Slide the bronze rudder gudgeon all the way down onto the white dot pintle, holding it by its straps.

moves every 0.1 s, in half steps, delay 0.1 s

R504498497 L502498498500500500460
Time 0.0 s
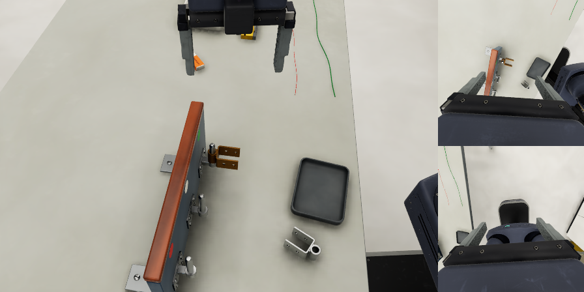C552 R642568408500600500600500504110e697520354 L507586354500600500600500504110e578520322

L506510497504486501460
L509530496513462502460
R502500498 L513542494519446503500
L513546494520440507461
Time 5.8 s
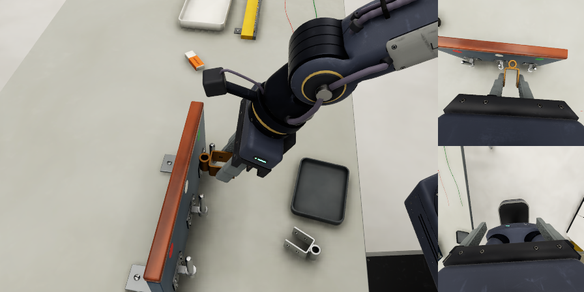C552 R642568408500600500600500504110e697520354 L503615331457590506515500599029e592517321

L496526464
L501526484
L503518493
hold
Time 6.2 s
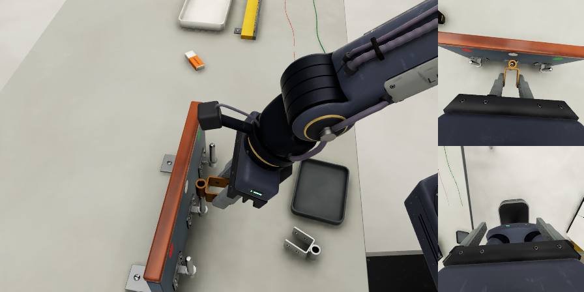C552 R642568408500600500600500504110e697520354 L502620325457590506515500599029e588518321

hold
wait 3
L500500500
L500504500
L500508500500500498500
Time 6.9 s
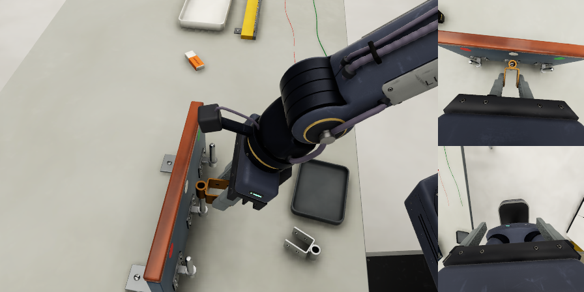C552 R642568408500600500600500504110e697520354 L502621325457590506514500599029e587518321

L502510500
L502510500
L502510500
L502510500
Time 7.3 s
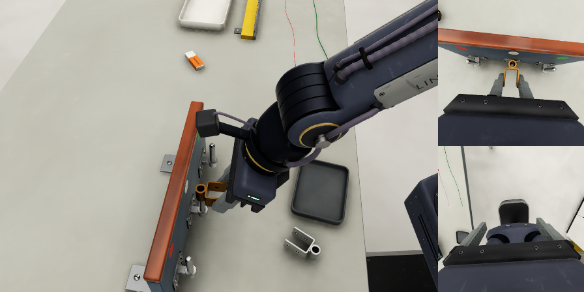C552 R642568408500600500600500504110e697520354 L502623325458591506514500599029e585518321

L502510498
L502510498
L502508498
L502508500
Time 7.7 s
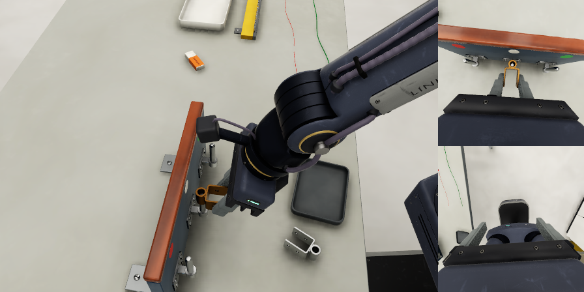C552 R642568408500600500600500504110e697520354 L502626325458591506514500599029e583518322

L502510500
L502510498
L502510498
L502510500
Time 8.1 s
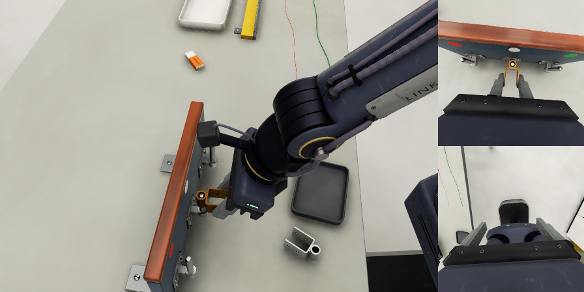C552 R642568408500600500600500504110e697520354 L502628325458591506515500599029e581519322

L502510500
L502508498
L502508498
L502510498
